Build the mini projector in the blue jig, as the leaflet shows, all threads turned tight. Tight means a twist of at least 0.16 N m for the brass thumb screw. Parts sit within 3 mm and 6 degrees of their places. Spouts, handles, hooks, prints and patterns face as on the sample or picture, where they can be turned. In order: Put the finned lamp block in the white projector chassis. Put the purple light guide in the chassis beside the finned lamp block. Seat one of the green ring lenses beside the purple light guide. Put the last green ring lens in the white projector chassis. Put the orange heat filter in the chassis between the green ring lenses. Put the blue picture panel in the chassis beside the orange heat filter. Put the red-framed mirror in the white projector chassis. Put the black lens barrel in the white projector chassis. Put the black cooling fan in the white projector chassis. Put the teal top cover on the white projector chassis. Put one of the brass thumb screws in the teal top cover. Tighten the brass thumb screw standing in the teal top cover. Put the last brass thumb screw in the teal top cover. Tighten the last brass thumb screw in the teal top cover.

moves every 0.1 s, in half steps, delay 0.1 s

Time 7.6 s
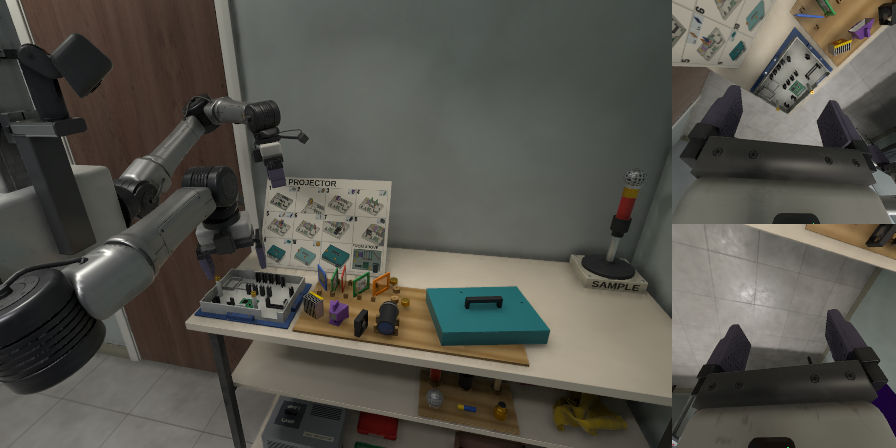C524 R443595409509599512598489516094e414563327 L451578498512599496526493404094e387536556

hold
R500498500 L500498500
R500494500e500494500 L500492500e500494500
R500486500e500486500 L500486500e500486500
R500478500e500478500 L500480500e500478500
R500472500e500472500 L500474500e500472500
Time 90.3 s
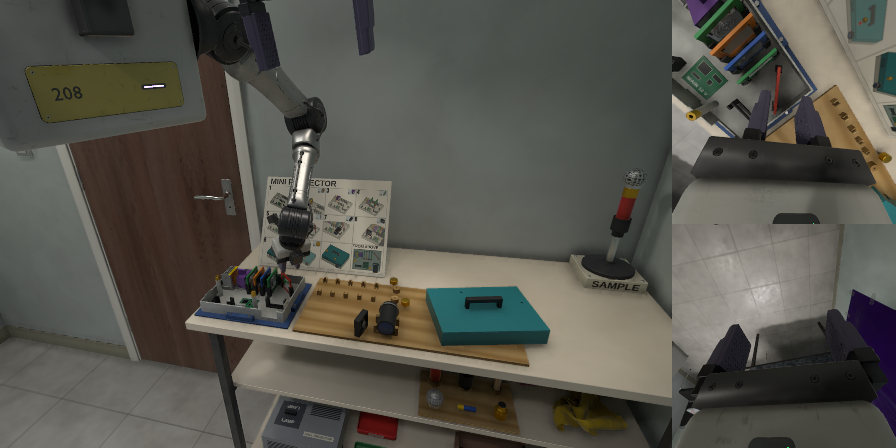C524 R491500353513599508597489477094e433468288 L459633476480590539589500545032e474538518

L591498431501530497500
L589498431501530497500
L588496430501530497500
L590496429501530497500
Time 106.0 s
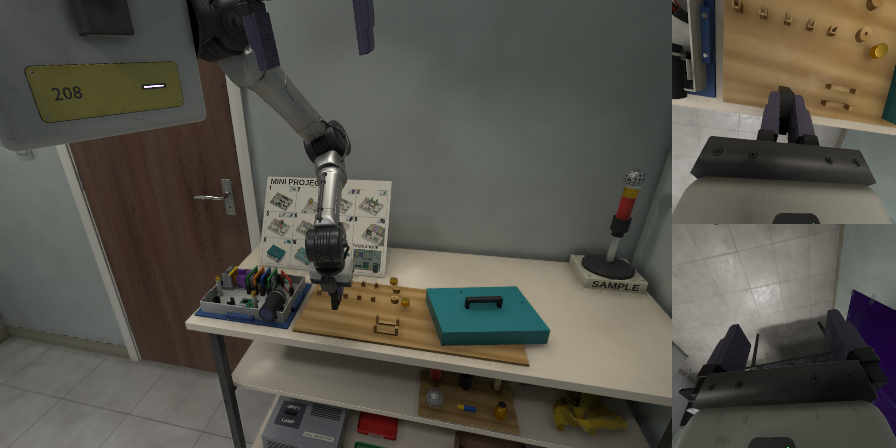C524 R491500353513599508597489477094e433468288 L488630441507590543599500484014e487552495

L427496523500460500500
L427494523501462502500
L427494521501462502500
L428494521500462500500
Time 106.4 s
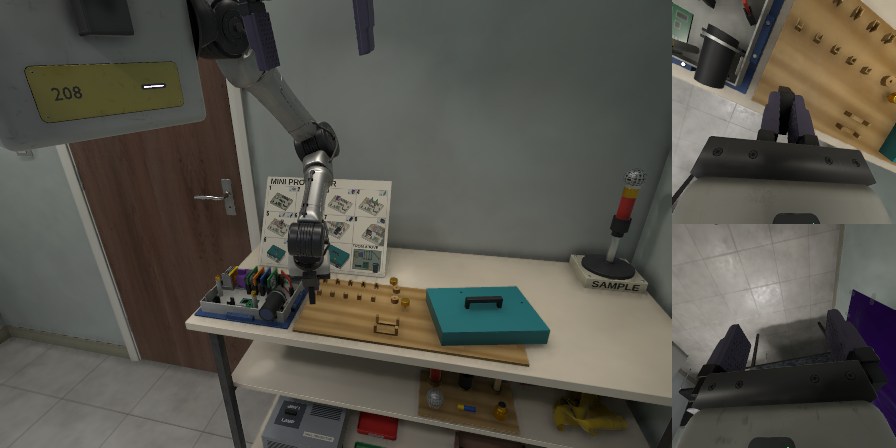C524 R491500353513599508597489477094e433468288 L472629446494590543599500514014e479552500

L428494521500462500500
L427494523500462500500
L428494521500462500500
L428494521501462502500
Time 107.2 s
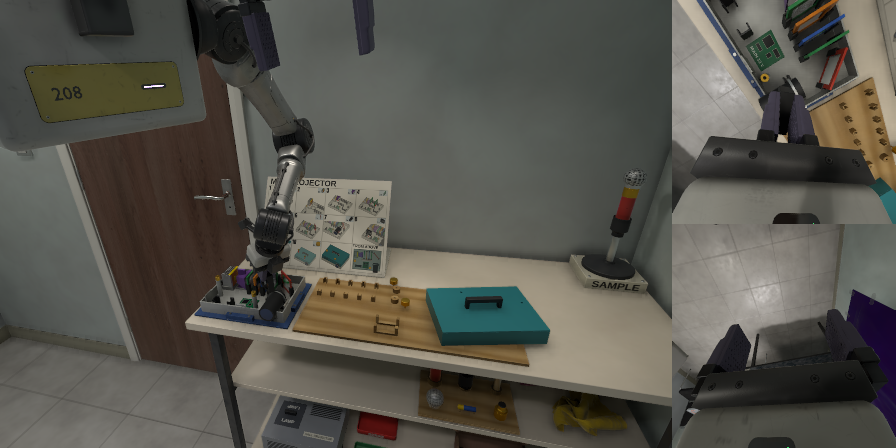C524 R491500353513599508597489477094e433468288 L441626455471590533576500565014e462549513

L428494519500462500500
L428494519500462500500
L428494521498462501500
L430496520498462501500
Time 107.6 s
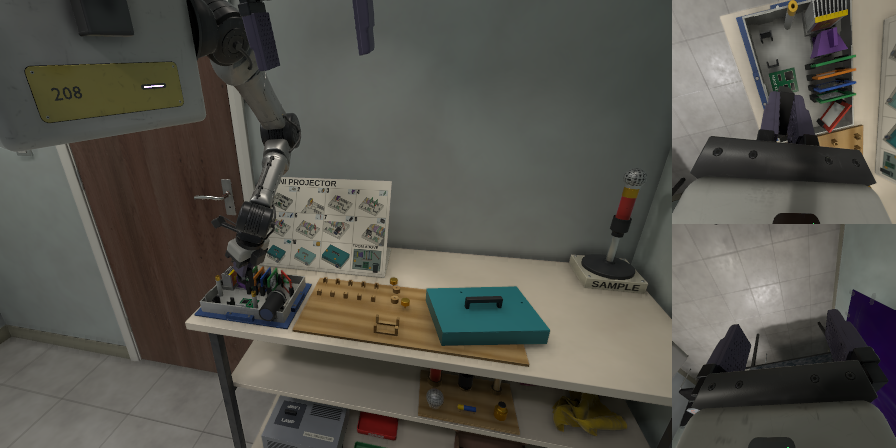C524 R491500353513599508597489477094e433468288 L425625459463590523554500584014e452545520

L430498520500462500500
L431504517500462500500
L444524516500470500500
L460544512500478500500
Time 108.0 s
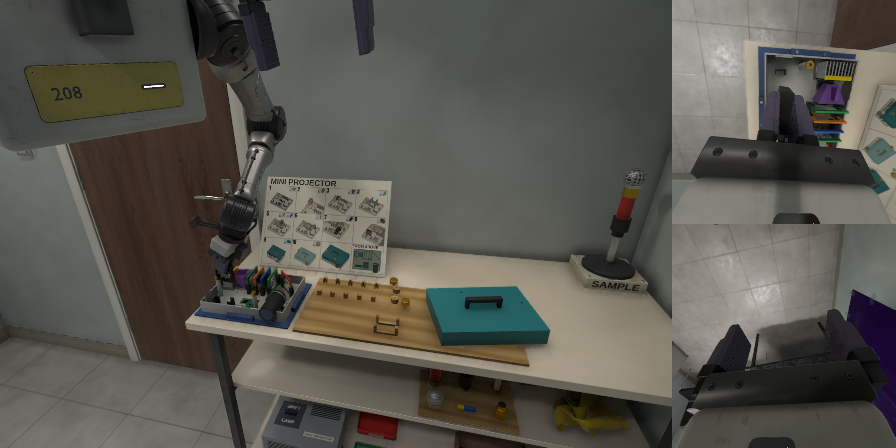C524 R491500353513599508597490477094e433468288 L411627463458590513530500595014e441540525

L480552504500488500500
L494550500
L502538499
L500524500
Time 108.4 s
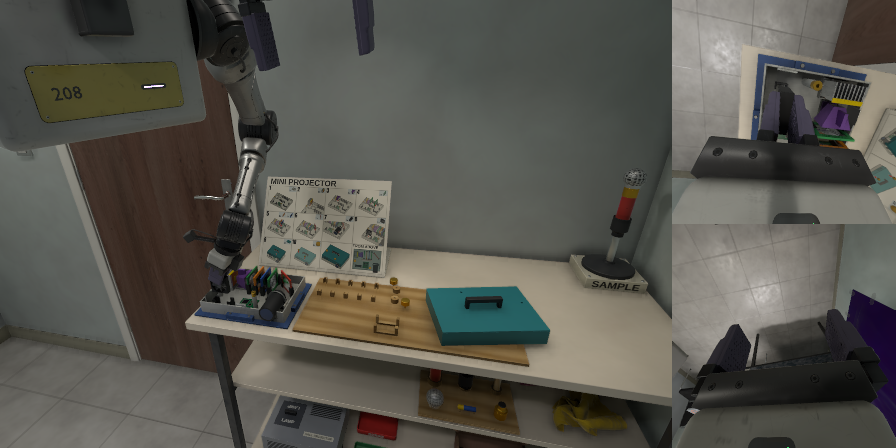C524 R491500353513599508597489477094e433468288 L409636464458590510525500597014e437543522

L500512500
hold
hold
hold
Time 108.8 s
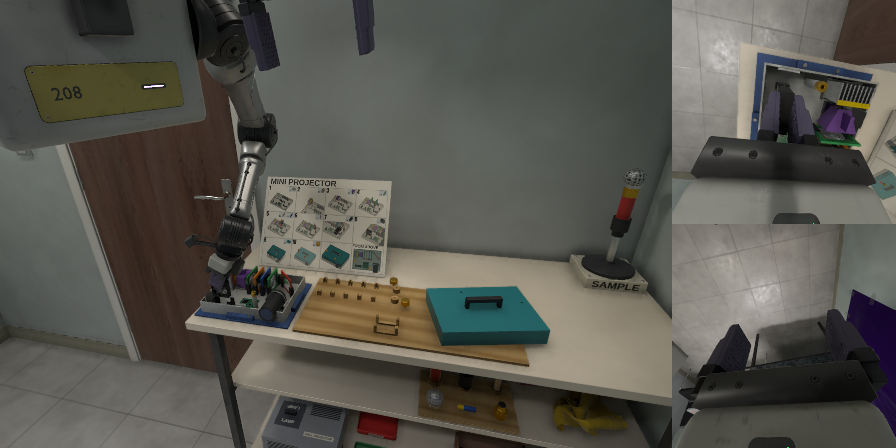C524 R491500353513599508597489477094e433468288 L409639464458590510525500597014e437545521

hold
L500502500
L502506499
L503510497
L501512497500498500500
L500512500
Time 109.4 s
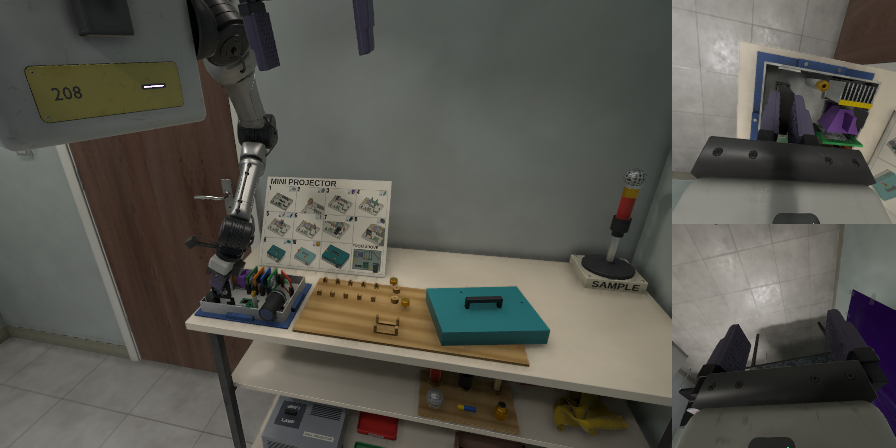C524 R491500353513599508597489477094e433468288 L409640463457590510525500597014e437546520

L500512500
L500512500
L500510500
L500510500
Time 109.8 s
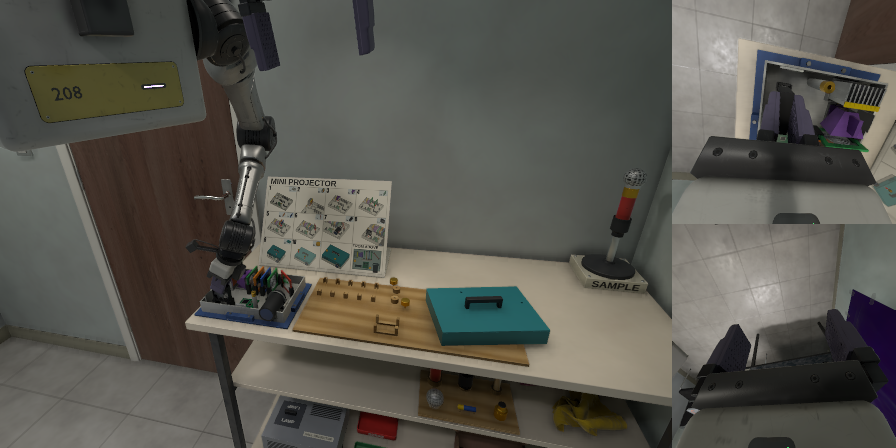C524 R491500353513599508597489477094e433468288 L409643463457590510524500597014e436547519

L500512500
L500512500
L500510500
L500510500
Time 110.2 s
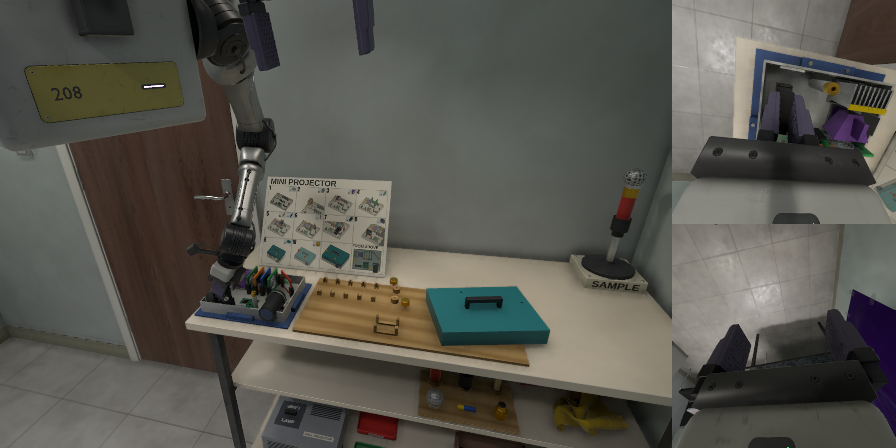C524 R491500353513599508597489477094e433468288 L409645463457590510524500597014e436548518

L500512500
L500510500
hold
L500502500
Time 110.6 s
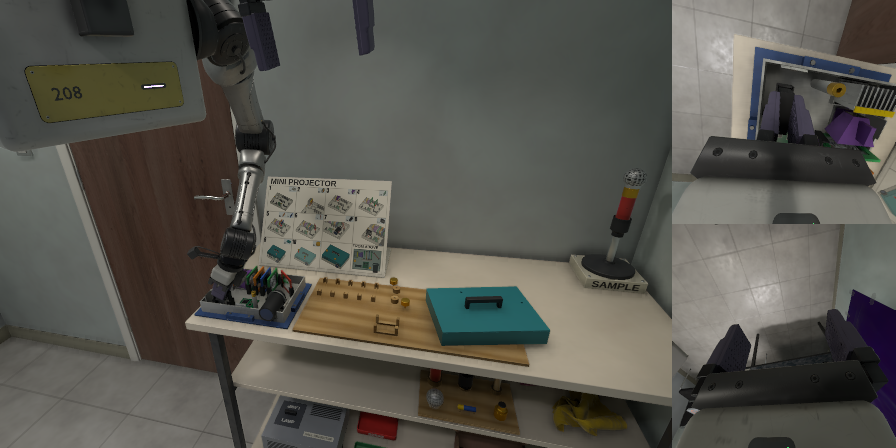C524 R491500353513599508597489477094e433468288 L409647463457590510524501597014e435549517

hold
hold
hold
hold
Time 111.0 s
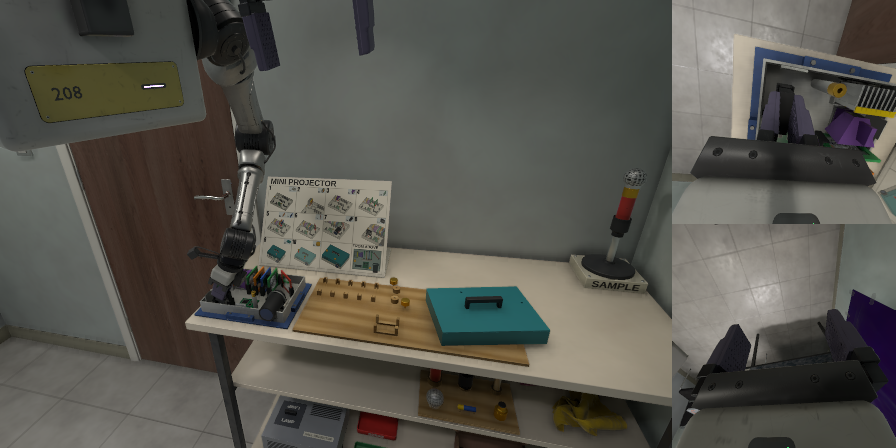C524 R491500353513599508597489477094e433468288 L409647463458590510524500597014e435549517

hold
hold
hold
hold
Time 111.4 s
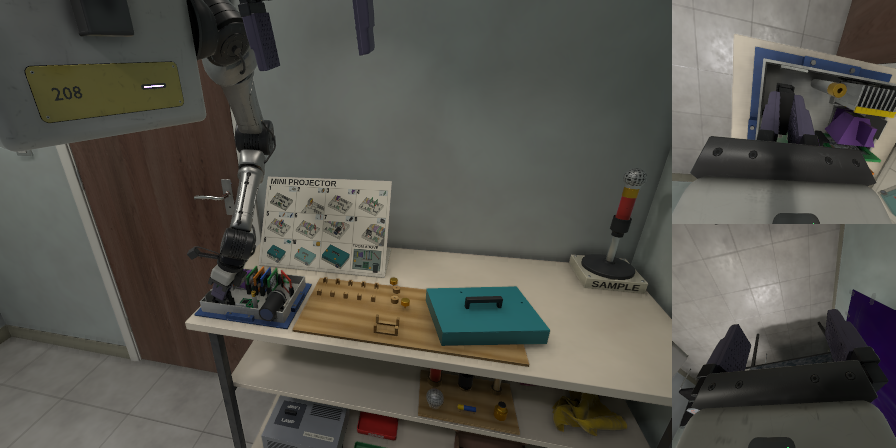C524 R491500353513599508597489477094e433468288 L409647463458590510524500597014e435549517

hold
hold
hold
L500502500500500500512
